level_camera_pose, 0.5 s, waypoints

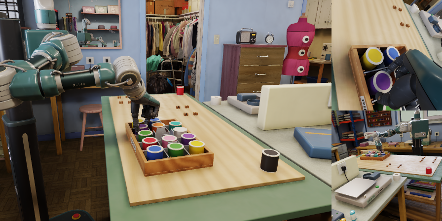R -75 297 801, -1 100 0, 46 0 89, 26, tips 15 19 124, 15 74 125, 7 45 62, -10 43 56, -22 42 51. Base. Camera 369, 0 29 96, 100 -1 0
R481574450499600500546500589026t500500500i500500500m500500500r500500500l500500500 B500500500

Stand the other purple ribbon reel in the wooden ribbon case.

R481575450500600500546500589027t500499500i500501500l501499500
